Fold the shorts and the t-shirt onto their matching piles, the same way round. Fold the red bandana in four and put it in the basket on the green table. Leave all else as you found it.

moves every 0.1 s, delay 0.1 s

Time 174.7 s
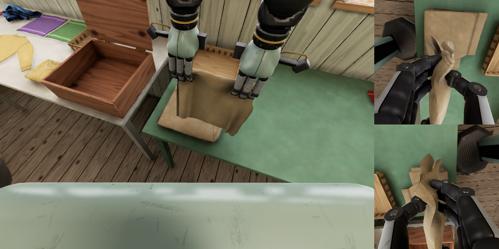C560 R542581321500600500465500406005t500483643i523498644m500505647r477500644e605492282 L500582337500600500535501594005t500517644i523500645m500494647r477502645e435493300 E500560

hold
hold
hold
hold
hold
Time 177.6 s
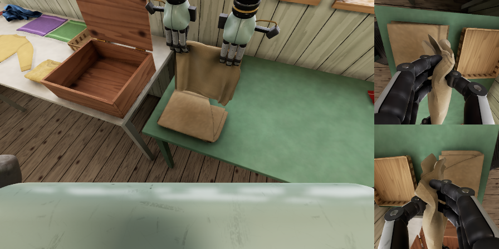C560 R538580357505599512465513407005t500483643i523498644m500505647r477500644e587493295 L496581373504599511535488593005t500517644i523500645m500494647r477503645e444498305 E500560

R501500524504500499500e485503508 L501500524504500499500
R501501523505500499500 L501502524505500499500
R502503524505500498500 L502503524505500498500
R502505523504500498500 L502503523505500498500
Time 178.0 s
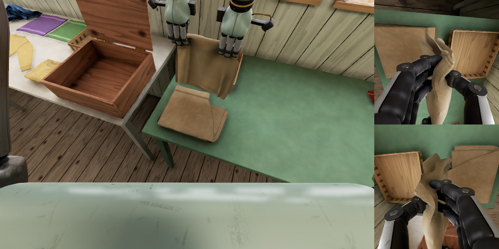C560 R538581369506598517465518408005t500483643i523497644m500505647r477499644e581494298 L496581384506598517535482592004t500517644i523500645m500494647r477503645e449502307 E500560

R502505521504500499500 L502505521504500498500
R501504517504500499500 L501504517504500498500
R501503512 L501503511
R501501507503501499500 L501500507502500499500
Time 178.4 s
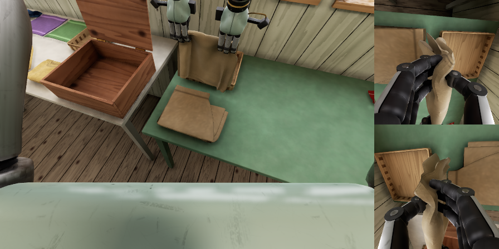C560 R539583378508597521466523409005t500483643i523497644m500505647r477499644e577497301 L497584393509597522534477591004t500517644i523500644m500494647r477503645e452507309 E500560

R500500502 L500500502m500518491
R500499499 L499499499501500500500
hold
hold
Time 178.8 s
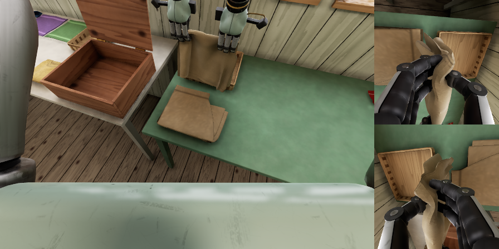C560 R539584379509597523465525410005t500483643i523497644m500505647r477499644e576497302 L498584395509597523534475591004t500517644i523500644m500494647r477503645e453508310 E500560

hold
R499502497 L499502497
R499506496 L499506496
R498510495 L498510495501500499500
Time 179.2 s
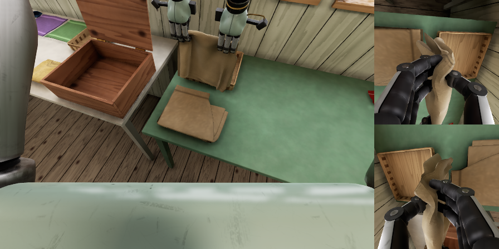C560 R539584379509597523465525410005t500483643i523497644m500505647r477499644e577497302 L498585395509597523535475591004t500517644i523500644m500494647r477503645e453508310 E500560

R498512494501499500500 L498513494
R498514492 L497515492501500499500
R498516490502500500500 L497516490
R497515489 L497515489502500499500
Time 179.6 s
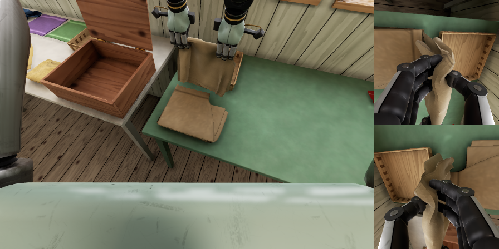C560 R539590377509597524466526409005t500483643i523497644m500505647r477499644e579499303 L497591393510597524534474590004t500517644i523500644m500494647r477503645e448509311 E500560

R496514488502500499500 L496515488503500499500e486500501
R495513488503500499500 L495514488503499499500e485501500
R495513487503500499500 L495512487503500499500
R495513486503500499500 L495512486503500499500
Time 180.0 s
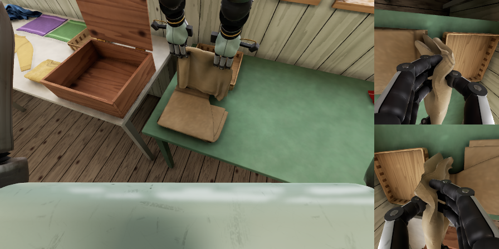C560 R537597372510596528466529411005t500483643i523497644m500505647r477499644e581501304 L496598388510595528533470589004t500517644i523500644m500494647r477503645e441509312 E500560

R495512485503500499500 L494512485503500499500
R495512484503500499500 L494513485502500498500
R494511484503500499500 L494512485502500498500
R494511484503500499500 L493511484503500499500
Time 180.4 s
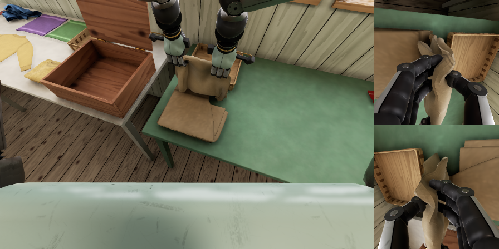C560 R535603367511594532467534412005t500483643i523497644m500505647r477499644e582502305 L494604383512594531533466588004t500517644i523501644m500494647r477503645e433510312 E500560

R494511483502500499500 L493511483503500499500
R494511483502500499500 L494511483503500499500
R494511483503500499500 L494511483503500499500
R494511483503500499500 L493511484503500499500
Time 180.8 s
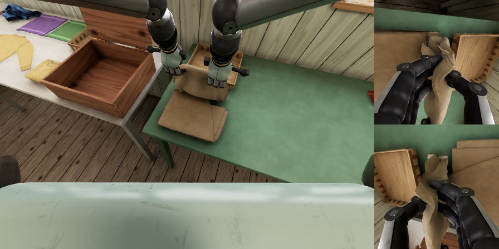C560 R533609360513593535468537413005t500483643i523497644m500505646r477499644e581504306 L491610376514592536533462586004t500517644i523501644m500494647r477503645e425511311 E500560

R494511483503501499500 L493511483503500499500
R495511483503501499500 L494511483502500499500
R495511483503500499500 L494511484502500499500
R495512484503500498500 L494512484503500499500e491503499
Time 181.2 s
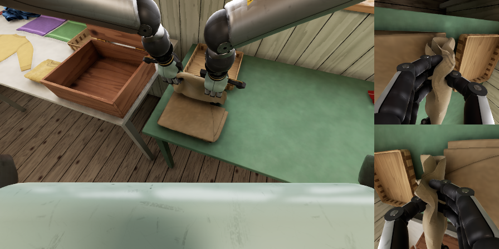C560 R530614353514591539468542415005t500483643i523497644m500505646r477499644e578505308 L489615369515591539532458585004t500517644i523501644m500494647r477503645e420513310 E500560

R495512484503500498500 L494512484503500499500
R495511484503500499500 L494512485503500498500
R495511484503500499500 L494512485503500498500
R495512484503500499500e481505505 L494512484504500499500
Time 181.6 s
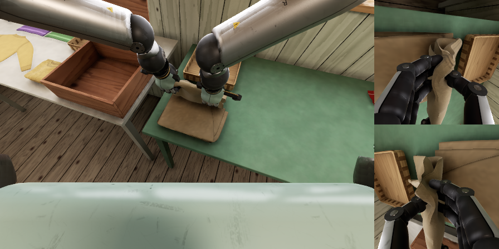C560 R528619347516589543469546417005t500483643i523497644m500505647r477499644e572507310 L486621363517589543531454583004t500517644i523501644m500494647r477503645e416515310 E500560

R495512485504500499500 L494511484504500499500e491514502
R495511484504500499500 L494512484503500499500e485520502
R495511484503500499500 L494512485503500498500e487518501
R495512484503500499500 L495512485503500498500e491514501
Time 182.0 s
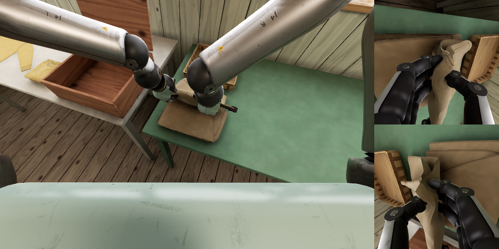C560 R526624342517586547470550419005t500483643i523497644m500505647r477499644e564509312 L484625357518586547531450581004t500517644i523501644m500494647r477503645e410520310 E500560

R496512484504500498500 L495511485503500499500e493512501
R495511484504500498500 L494512484503500499500e490519501
R495511484503500499500 L494511484504500499500e485524500
R495511484503500499500 L494512484504500498500
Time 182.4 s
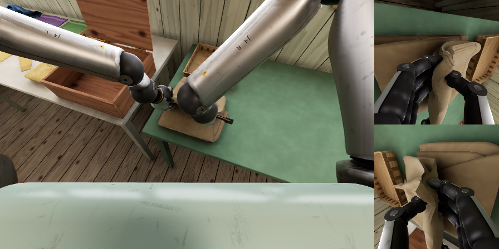C560 R523631334519583552471555422005t500483643i523497644m500505646r477499644e553514314 L481632350520583552529445578004t500517644i523501644m500494647r477503645e406526310 E500560

R496511484503501499500 L495511485503500498500
R496510486503501499500 L496510486503500499500
R497508488503500499500 L497508488503500499500e492517499
R498506491 L498506491e490519498
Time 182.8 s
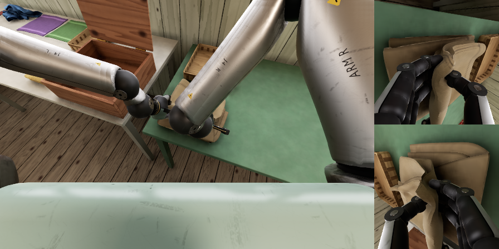C560 R521635329521581555471559424005t500483643i523497644m500505646r477499644e542519314 L480636345521581555529441575004t500517644i523501644m500494647r477503645e401534310 E500560

R499503494501500499500 L498503494e491513497
R501501496 L500501497501500500500e496508499
R501500497 Le499504500
hold
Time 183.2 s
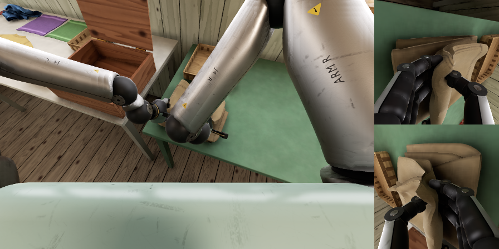C560 R520637327522580556472560425005t500483643i523497644m500505646r477499644e537521314 L479638342522580557528439574004t500517644i523501644m500494647r477503645e398539309 E500560

hold
hold
L500498498
R500500496 L499499496
R499501494501500501500 L499499494
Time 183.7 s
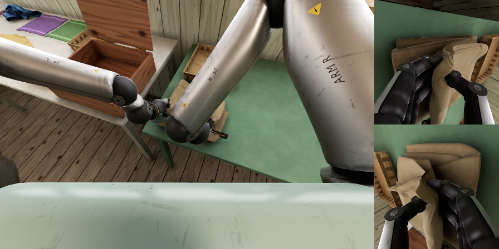C560 R520637327522580556472560425005t500483643i523497644m500505646r477499644e537521314 L478638342522579557528439574004t500517644i523501644m500494647r477503645e398539309 E500560

R499501493 L498500493
R499500493 L498500494
L500499495
R500500498500501500500
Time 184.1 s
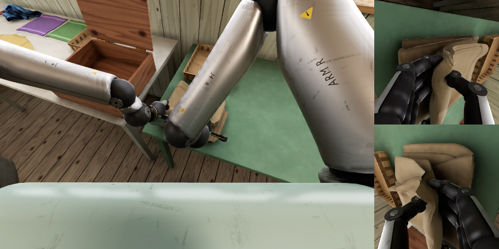C560 R519638324521580557472561425005t500483643i523497644m500505646r477499644e535522313 L478638340522579557528439574004t500517644i523501644m500494647r477503645e397539308 E500560

R501500499 L501499499
hold
hold
Rt500518492i500499498m500491495r500497498 Lt500481490i500502498m500511494r500503497
Rt500502498i500516502m500508499r500514502 Lt500497497i500485502m500493499r500485501
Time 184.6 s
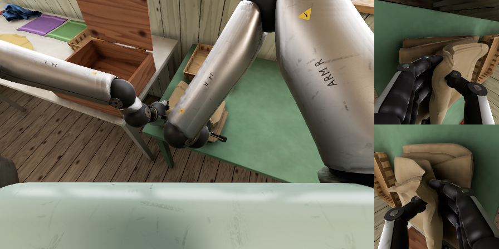C560 R519638324521580557471560426005t500483643i523497644m500505646r477499644e534523313 L478638340522579557528439574004t500517644i523501644m500494647r477503645e397539308 E500560

Rt500488501i500526502m500522500r500528502 Lt500512500i500476502m500478499r500475501
Rt500484502i500531502 L501499499t500517501i500471502m500481499r500470501
Rt500482502i500525501m500521500r500521500 Lt500519502i500477501m500479499r500475500
Rt500490501i500514500m500511500r500511500 Lt500511501i500487500m500489500r500485500
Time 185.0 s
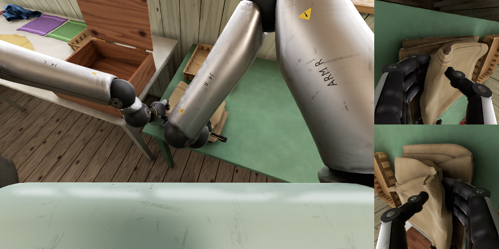C560 R519638324521580557471560426031t500474644i523522646m500523646r477523646e534523313 L477638340522579557528439574031t500526644i523477646m500477646r477479646e397539308 E500560

Rt500496500i500505500m500505500 Lt500504500i500495500m500495500r500494500
hold
Li500501500
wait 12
R502499499 L502499499
L503499499
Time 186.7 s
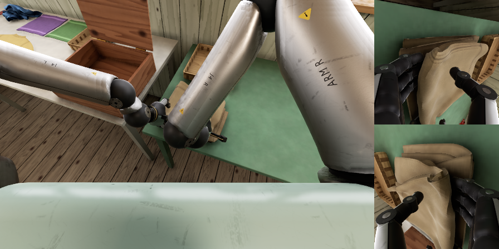C560 R519638324521580557471561426045t500468645i523531646m500531646r477531646e534523313 L478638340522579557528439574045t500532645i523470646m500469646r477469646e397540308 E500560

hold
hold
hold
R499499494498500501500 L498499494497499501500
